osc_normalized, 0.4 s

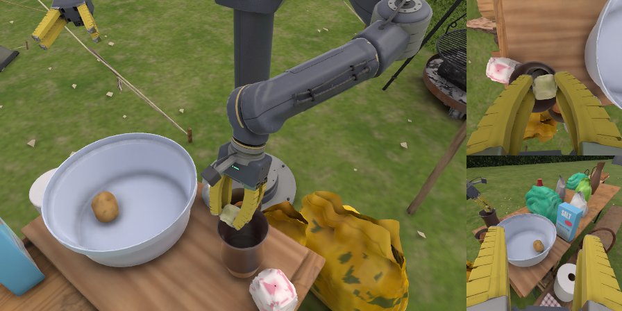R 594 -266 407, 83 49 -28, 49 -87 -10, 110. L 782 281 221, 35 -7 -94, -18 -98 0, 34. Camera 1128 460 796, -63 -31 -71, -43 90 -1

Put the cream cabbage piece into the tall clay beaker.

[0.000, 0.000, 0.000, 0.000, 0.000, 0.000, -1.00, -0.037, 0.119, -0.165, 0.010, 0.007, 0.011, 0.54]
